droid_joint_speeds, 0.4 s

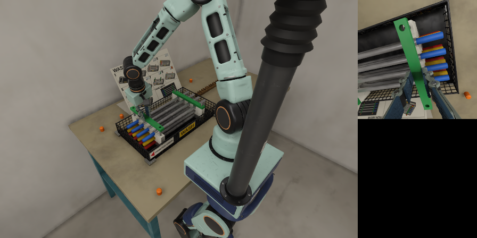R joints 21 29 44 121 -50 43 56, 457 63 154, 14 -17 -98, 0 99 -17, 24. Torso joints 398. Base. Camera -178 450 752, 55 -52 -65, -70 -71 -1

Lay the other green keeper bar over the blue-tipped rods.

[-0.06, 0.06, -0.06, 0.00, -0.07, -0.04, 0.07, 1.00, 0.000, 0.000, 0.000, 0.000]
